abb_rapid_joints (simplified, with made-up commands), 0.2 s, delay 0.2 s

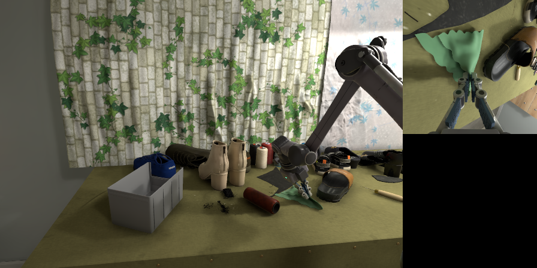R joints 33 53 152 -34 89 -1, 339 -374 39, -29 -47 -83, -43 -71 55, 3. Camera 140 513 477, 59 -77 -26, -79 -61 1
MoveAbsJ [32.8,52.5,151.6,-33.6,89.2,-1.1], v10, fine, tool0;
g_MoveTo 3.4;

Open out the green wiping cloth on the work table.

MoveAbsJ [38.4,41.8,139.6,-16.1,91.2,6.7], v400, fine, tool0;
g_MoveTo 0.0;
